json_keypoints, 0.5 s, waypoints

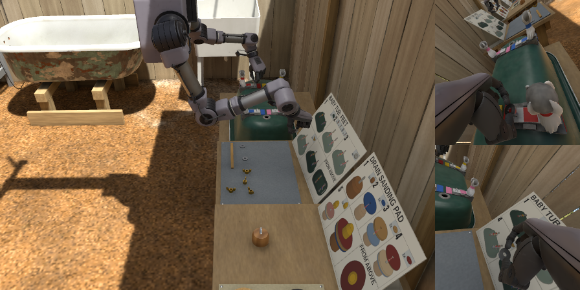R 525 -175 168, 0 0 -100, 76 65 0, 9, tips 16 29 108, 22 61 110, 5 45 65, -12 42 58, -28 40 52. L 397 500 48, -2 5 -100, -50 87 5, 9, tips 16 -28 109, 22 -60 109, 5 -45 64, -12 -42 57, -28 -39 52. Base. Camera 243 -1510 1111, -3 80 -60, 100 2 -3
{"right": {"points": [524.9, -174.6, 288.0, 514.3, -184.4, 168.0, 536.1, -165.6, 168.0], "thumb": [15.6, 29.0, 108.4], "index": [22.1, 61.0, 109.9], "middle": [5.0, 44.6, 64.8], "ring": [-11.6, 41.8, 57.5], "little": [-27.6, 39.7, 51.7]}, "left": {"points": [399.2, 494.8, 168.0, 389.7, 513.0, 48.9, 404.3, 487.5, 47.4], "thumb": [15.7, -27.7, 108.8], "index": [22.0, -59.6, 109.3], "middle": [5.0, -44.5, 64.4], "ring": [-11.7, -42.2, 57.4], "little": [-27.5, -39.3, 52.2]}, "base": [0.0, 0.0, 0.000]}

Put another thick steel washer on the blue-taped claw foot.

{"right": {"points": [524.7, -174.6, 287.8, 517.5, -181.6, 167.8, 532.6, -168.5, 167.8], "thumb": [16.1, 33.0, 106.8], "index": [21.8, 57.6, 107.6], "ring": [-11.5, 41.5, 57.8], "little": [-27.3, 39.4, 52.0]}, "left": {"points": [398.0, 495.6, 158.0, 390.8, 509.8, 38.7, 400.8, 492.5, 37.7], "thumb": [16.6, -33.2, 106.5], "index": [22.0, -55.6, 108.3], "middle": [5.0, -44.6, 63.9], "ring": [-11.6, -42.2, 57.3], "little": [-27.1, -38.6, 52.7]}, "base": [-0.1, -0.3, 0.000]}
